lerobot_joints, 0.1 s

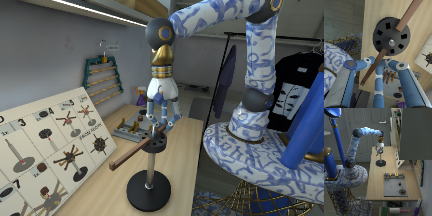R joints -41 19 -1 97 6 71 56, 371 286 1080, -14 -1 -99, 94 -32 -13, 8, tips 0 -16 147, 7 7 143, -7 7 144. Torso joints 572. Base. Camera 278 676 1316, 24 -88 -41, -95 -30 9
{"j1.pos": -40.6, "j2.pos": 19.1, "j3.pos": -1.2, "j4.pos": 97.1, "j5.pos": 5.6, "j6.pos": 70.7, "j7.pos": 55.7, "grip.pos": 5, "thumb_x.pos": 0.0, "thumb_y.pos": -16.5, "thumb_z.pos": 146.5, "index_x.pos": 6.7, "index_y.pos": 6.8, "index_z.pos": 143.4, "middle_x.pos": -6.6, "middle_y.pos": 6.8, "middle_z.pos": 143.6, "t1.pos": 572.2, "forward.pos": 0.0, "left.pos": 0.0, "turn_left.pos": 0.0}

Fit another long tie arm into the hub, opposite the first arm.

{"j1.pos": -40.7, "j2.pos": 19.5, "j3.pos": -1.2, "j4.pos": 97.5, "j5.pos": 5.6, "j6.pos": 69.8, "j7.pos": 55.7, "grip.pos": 0, "thumb_x.pos": 0.0, "thumb_y.pos": -7.2, "thumb_z.pos": 142.4, "index_x.pos": 3.4, "index_y.pos": 1.5, "index_z.pos": 141.0, "middle_x.pos": -3.3, "middle_y.pos": 1.5, "middle_z.pos": 141.3, "t1.pos": 572.2, "forward.pos": 0.0, "left.pos": 0.0, "turn_left.pos": 0.0}
